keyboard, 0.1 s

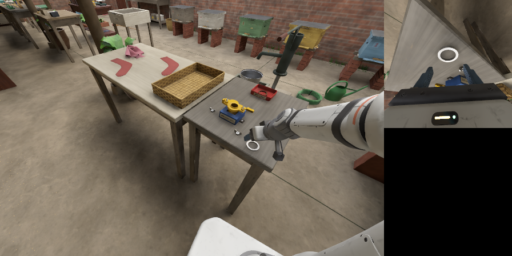R 275 483 411, -3 86 50, -100 1 -7, 76. Base. Camera 536, 0 72 70, 100 0 0

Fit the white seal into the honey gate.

-
